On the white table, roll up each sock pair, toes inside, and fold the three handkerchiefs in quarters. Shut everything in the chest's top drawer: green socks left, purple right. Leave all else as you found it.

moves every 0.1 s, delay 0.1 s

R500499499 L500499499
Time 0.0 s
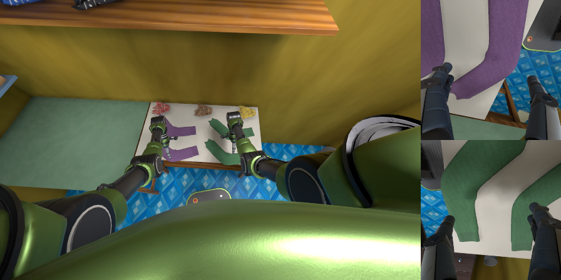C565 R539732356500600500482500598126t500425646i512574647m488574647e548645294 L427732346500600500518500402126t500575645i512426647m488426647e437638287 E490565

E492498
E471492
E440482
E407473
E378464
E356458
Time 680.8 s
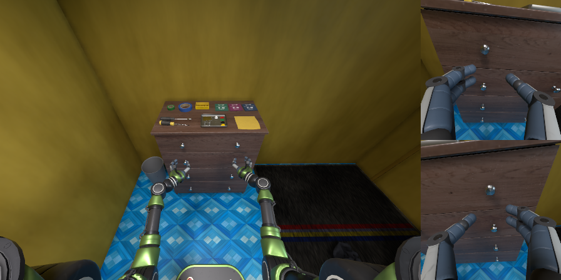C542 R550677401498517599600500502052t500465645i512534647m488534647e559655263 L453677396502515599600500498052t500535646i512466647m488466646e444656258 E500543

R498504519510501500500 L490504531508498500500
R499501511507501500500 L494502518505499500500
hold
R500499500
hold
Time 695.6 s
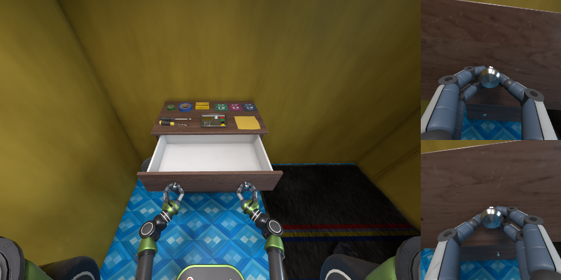C542 R551679353497503600600501503009t500484643i512515644m488505645e550653218 L451679352498503600600499502010t500516644i512485645m488493644e453653215 E500543

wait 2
Ri500486496 Lt500482492
R501499499t500509496i500493498m500494497 L500498498t500491497i500507498m500506498
R502498499499501499500t500499500i500499500m500500501 L499497497500499501500t500501500i500500501m500500501
R502497499t500498500i500502500m500502500 L499497496t500502500i500498500m500499500
Rt500498500i500503500m500503500 Lt500503500i500497500m500498499
Rt500497500i500505500m500505500 Lt500502500i500496500m500497499
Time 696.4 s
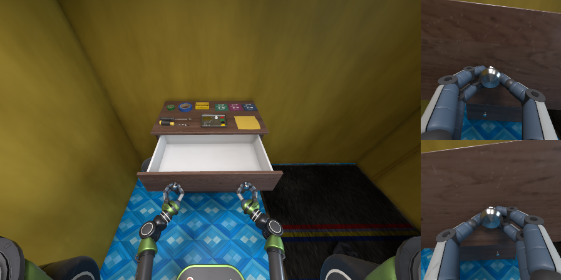C542 R551679353497504600600500503012t500482643i512515644m488507645e550653217 L451679351498503600600500502016t500519644i512482646m488490646e453652214 E500543

Rt500490501i500512502m500516501 Lt500508500i500491500m500485500
Rt500478502i500523502m500524501 Lt500520501i500481501m500479501
Rt500476501i500526502m500532500 L500499498t500520501i500485501m500474500
Rt500487501i500525501m500523500 Lt500510500m500484500
Rt500499500i500519500m500508500 Lt500501500m500493500
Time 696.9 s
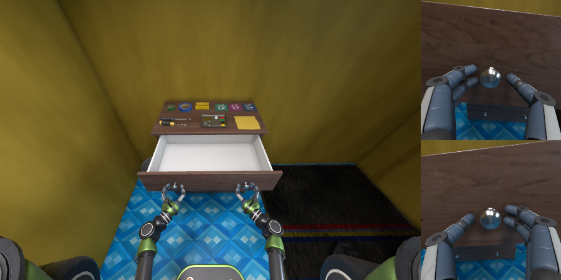C542 R551679353498504600600500502063t500458645i512539646m488538646e550653218 L451678351497503600600500503057t500539645i512465647m488464646e453652215 E500543

Rt500505500i500514500m500499501
Rt500504500i500508500m500496501 Lm500501500
Ri500504500
R500500501i500499501
Ri500495501m500497500
Ri500491501
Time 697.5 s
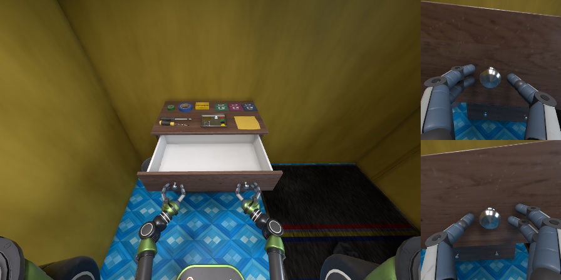C542 R552679353498504600600500502063t500463645i512549646m488536647e550653218 L451678351497503600600500503056t500537645i512464647m488464646e453652215 E500543

Ri500489501
Ri500487501m500499500
Ri500487500m500501500
Ri500488500m500501500
hold
Ri500493500
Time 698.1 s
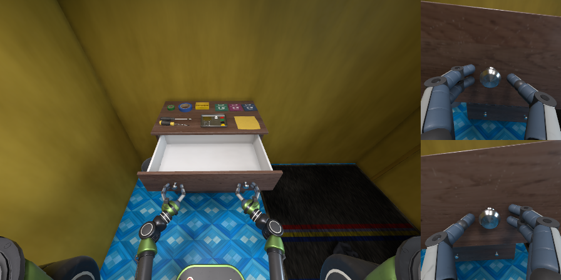C542 R552679353498504600600500502056t500463645i512536647m488536647e550653218 L451678351497503600600500503056t500537645i512464647m488464646e453652215 E500543

hold
Ri500496500
Ri500497500
Ri500498500 L500500499
Ri500499500
R499500500
Ri500500501
Ri500501500
hold
Ri500501500 L500500499
Ri500502500
hold
Ri500502500
Ri500503500
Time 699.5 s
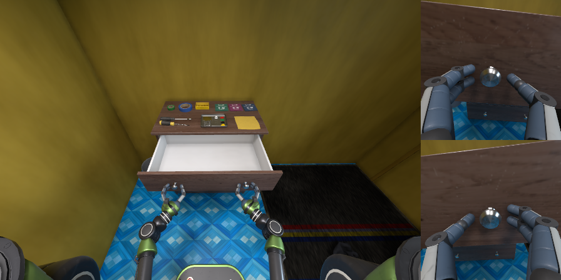C542 R551679353498504600600500502057t500463645i512538646m488536647e550653218 L451679351497503600600500503056t500537645i512464647m488464646e453652214 E500543

hold
R500500500i500503501
R500500499 L500499499499500500500
R500498495497500500500 L500497496496500500500
R500495491493500500500 L501494492492500500500
R499490488487500499500i500499500 L502490490487500500500
R498487487482500499500i500497499 L502488489482500500500
R498485491479500498500 L502485492479499501500
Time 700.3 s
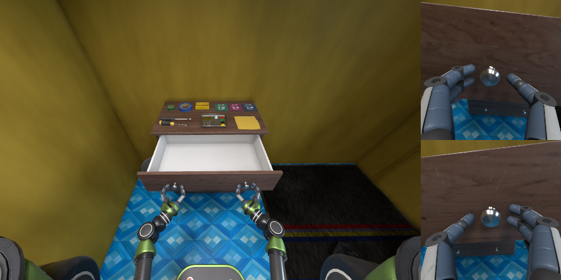C542 R551677351497513599600500503058t500463645i512539647m488536647e549652214 L452677349498513599600500502056t500537645i512464647m488464646e454651210 E500543

R498485494478501497500 L501485495478499502500
R497485498478501496500i500499500 L501485498477498503500
R497484499477502496500 L501485500477498503500
R496484500477502496500 L502485500477498503500
R496485500477502496500 L501485500477498503500
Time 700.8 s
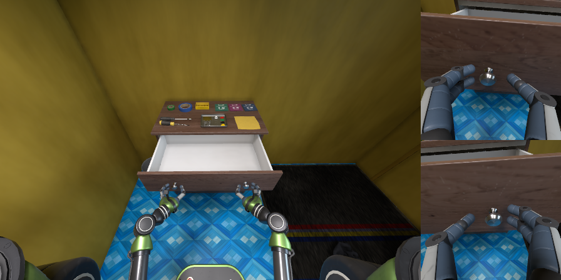C542 R550672349499542591600496503056t500463645i512537646m488536647e551652215 L452672347496542591600504503056t500537645i512464647m488464646e452652212 E500543

R496485500477502495500 L501485500477498504500
R496486500478502496500 L501486500478498504500
R496488500481501496500 L501488500481499503500
R497491500486501497500 L501491500485499502500
R498494500491501498500 L500494500
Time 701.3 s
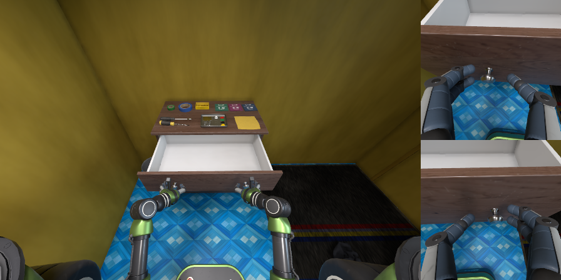C542 R548667349504566575600490503056t500463645i512537646m488536647e555655227 L453667347492566575599510503056t500537645i512464647m488464646e448655224 E500543

R499497499
L500498499
hold
R500499499
hold
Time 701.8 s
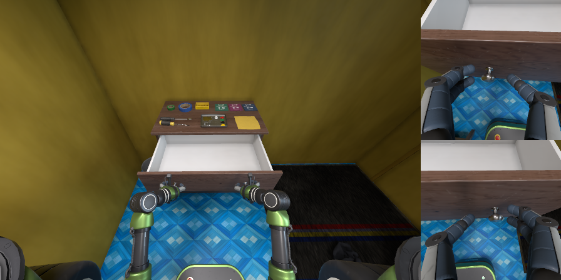C542 R548666349506570571599489502056t500463645i512537646m488536647e556656229 L453666347491570571599511502056t500537645i512464647m488464646e448656227 E500543

R500497499 L500497499
R500491499e500492500 L500491499e500492501
R500482499e500483500 L500482499e500483501
R500473499e500475501 L500473499e500475501
R500468499e500472502 L500468499e500472502
R500467499e500472502 L500467499e500472502
